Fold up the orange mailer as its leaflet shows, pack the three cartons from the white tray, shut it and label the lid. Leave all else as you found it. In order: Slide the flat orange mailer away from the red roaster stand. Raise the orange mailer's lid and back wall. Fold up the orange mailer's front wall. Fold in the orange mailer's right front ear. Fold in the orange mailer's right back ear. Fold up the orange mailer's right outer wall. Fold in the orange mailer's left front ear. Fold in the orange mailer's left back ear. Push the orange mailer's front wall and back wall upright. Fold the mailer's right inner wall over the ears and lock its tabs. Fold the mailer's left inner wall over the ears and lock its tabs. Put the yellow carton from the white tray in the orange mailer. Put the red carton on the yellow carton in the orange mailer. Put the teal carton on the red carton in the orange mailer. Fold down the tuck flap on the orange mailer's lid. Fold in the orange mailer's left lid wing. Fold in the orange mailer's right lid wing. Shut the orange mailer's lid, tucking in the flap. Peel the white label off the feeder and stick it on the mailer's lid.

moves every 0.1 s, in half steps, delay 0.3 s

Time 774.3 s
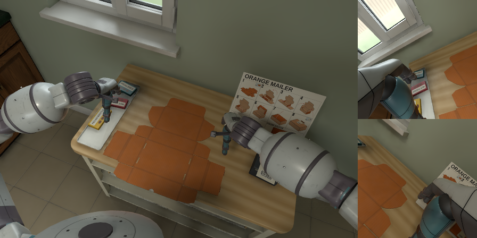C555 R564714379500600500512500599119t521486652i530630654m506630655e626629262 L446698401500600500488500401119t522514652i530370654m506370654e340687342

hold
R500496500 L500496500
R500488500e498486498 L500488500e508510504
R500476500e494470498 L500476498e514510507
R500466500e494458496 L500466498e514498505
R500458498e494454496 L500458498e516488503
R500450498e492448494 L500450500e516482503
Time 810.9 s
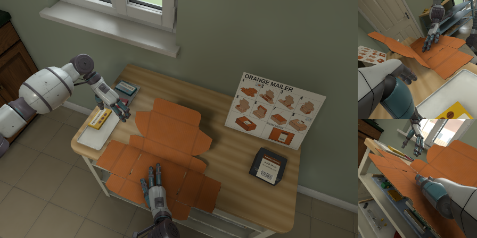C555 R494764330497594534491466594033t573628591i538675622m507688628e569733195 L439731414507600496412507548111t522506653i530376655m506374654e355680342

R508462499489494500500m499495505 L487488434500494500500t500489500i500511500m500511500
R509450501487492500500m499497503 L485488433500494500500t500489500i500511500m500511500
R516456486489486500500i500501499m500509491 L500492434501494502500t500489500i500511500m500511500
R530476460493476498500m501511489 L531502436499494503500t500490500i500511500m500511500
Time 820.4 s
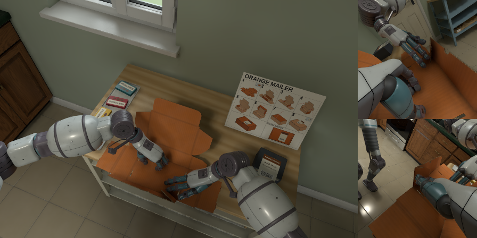C555 R538748333509600499401509505035t573628591i537677620m506689626e608683237 L488744358500600500405500532037t522470653i530413654m506413654e358696334

Ri501500499
Ri501500500 Lt501499500i500498501m500501500
Lt501495500i500502500m500502500
R501504502i501501500 Lt501493499i500504499m500503499
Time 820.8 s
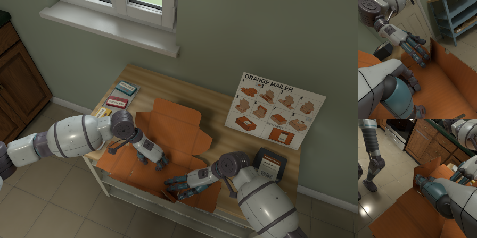C555 R538748333509600499401509505035t573628591i537677619m506689626e608683237 L488744358500600500405500532037t521471653i530413654m506413654e358696334

R501504504i501499501
Ri501500501 Lt501494499i500503500
hold
Lm500499500
Ri500498502
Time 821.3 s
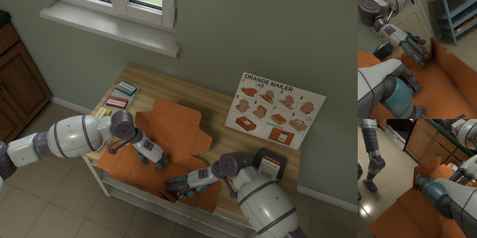C555 R538748333509600499401509505035t573628591i537677619m506689626e608683237 L488744358500600500405500532036t521471653i530414654m506416654e359696334

R512492504500498500500i500497503 Lt501496500i500501500
R534472511
R550458510i501500499
R556456502i501503496e518466485 Lt501497500
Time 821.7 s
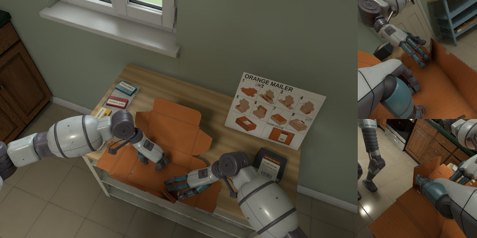C555 R538748333509600499400509505035t573628591i537676621m506689626e608683237 L488744358500600500405500532035t521470653i529415654m506415654e358696334

R559460492e521464476 Lt501498500m500500501
R564468484i500502498 L497526499500500500500
R573482479499502498500
R581498478499506498500 Li500500501m500499500
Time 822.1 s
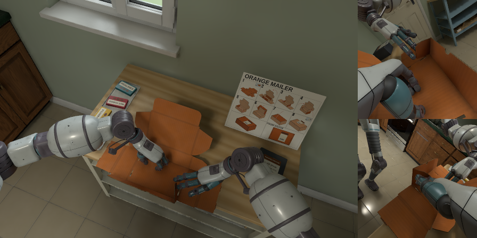C555 R549738334509600500400508504035t573628591i538676620m506689626e611678235 L488744358500600500405500532035t521470653i529415654m506415654e359696334

R581510484499516496500 Lt501499500
R576516494497526492500
R573518508497532491500
R566520519497532491500e505488490 L496528499t501499500
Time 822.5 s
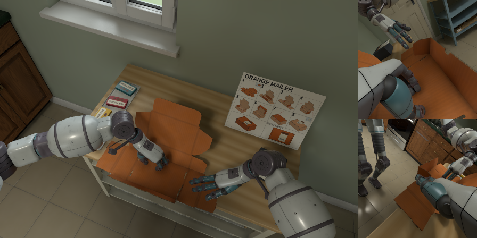C555 R565735329509600500401509508035t573628591i538678619m506689626e615672226 L488744358500600500405500532035t521470653i529415654m506414654e358696334

R551526542499528490500e499498515 Li501498500
R530534572499522490500e487518553
R500538585499516496500e478530569
R470534576503510501500 Lt501498500i500500501
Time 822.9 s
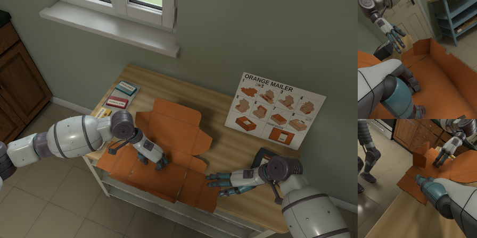C555 R580739330515599495406516530035t573628591i538678619m506689626e617669221 L488744358501600500405501532036t521471653i529415654m506414654e358696334

R453528548505504507500 Lt501496500i500502500m500501500
R449524512506502511500 Lt500495500
R458518483508500510500
R479512459505498507500 Lt501496500
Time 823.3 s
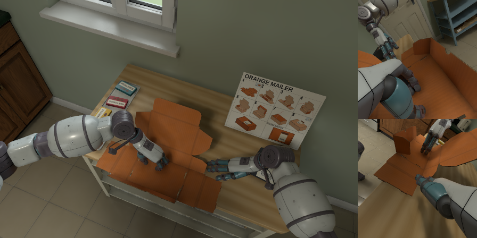C555 R579746346515599493410517540035t573628591i538677620m506689626e613674233 L488744358500600500405500532036t521470653i530415654m506414654e358696334

R488504449502498506500 Lt501497500i500501500
R486496450 Lt501498500m500499500
R476490457 Lt501499500
R468484464500500500500 Li500500501
